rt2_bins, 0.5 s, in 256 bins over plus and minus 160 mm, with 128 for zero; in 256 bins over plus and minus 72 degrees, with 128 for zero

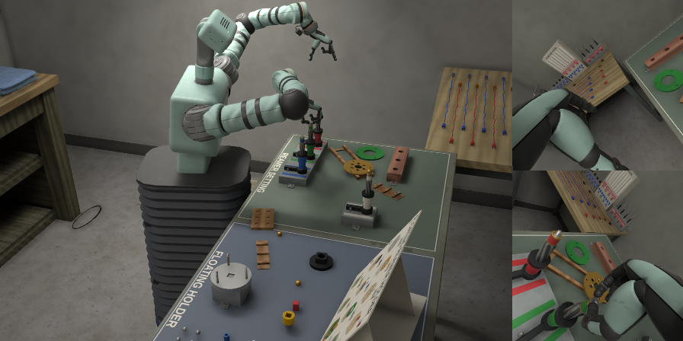R 413 30 1061, 0 0 -100, 99 12 0, 4, tips 14 26 91, 15 48 92, 5 36 60. L 457 334 1207, 0 0 -100, -100 0 0, 60, tips 12 11 103, 13 -87 104, 5 -36 62. Base. Camera 403 -1897 1952, -9 87 -49, 100 8 -3

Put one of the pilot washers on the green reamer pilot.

0 128 128 128 128 128 128 238 128 126 129 128 130 129 128 128 128 128 128 128 128 128 128 65 128 128 128 128 128 128 128 128 128 128 128 128
